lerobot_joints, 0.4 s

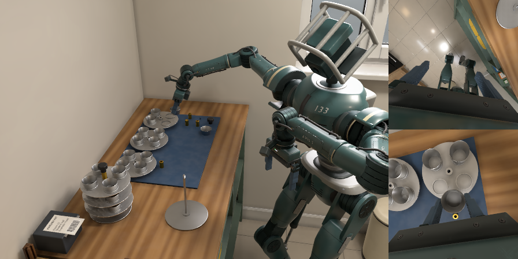R joints 71 103 -85 81 -90 59 19, 314 -714 95, 25 -22 -94, -64 -77 1, 52. L joints 109 42 -89 126 110 -93 84, 329 126 235, 0 0 -100, 0 -100 0, 110. Torso joints 414. Base. Camera 1014 917 1021, -38 -77 -51, -89 46 -4
{"right_j1.pos": 70.6, "right_j2.pos": 103.3, "right_j3.pos": -85.3, "right_j4.pos": 80.8, "right_j5.pos": -90.5, "right_j6.pos": 58.5, "right_j7.pos": 19.2, "right_grip.pos": 47, "left_j1.pos": 109.2, "left_j2.pos": 42.2, "left_j3.pos": -88.7, "left_j4.pos": 125.5, "left_j5.pos": 109.8, "left_j6.pos": -93.1, "left_j7.pos": 84.1, "left_grip.pos": 100, "t1.pos": 414.0, "forward.pos": 0.0, "left.pos": 0.0, "turn_left.pos": 0.0}

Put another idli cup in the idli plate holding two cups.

{"right_j1.pos": 69.9, "right_j2.pos": 95.9, "right_j3.pos": -84.7, "right_j4.pos": 62.8, "right_j5.pos": -85.8, "right_j6.pos": 58.8, "right_j7.pos": 9.3, "right_grip.pos": 39, "left_j1.pos": 109.2, "left_j2.pos": 42.2, "left_j3.pos": -88.7, "left_j4.pos": 125.5, "left_j5.pos": 109.9, "left_j6.pos": -93.1, "left_j7.pos": 84.1, "left_grip.pos": 100, "t1.pos": 414.0, "forward.pos": 0.0, "left.pos": 0.0, "turn_left.pos": 0.0}
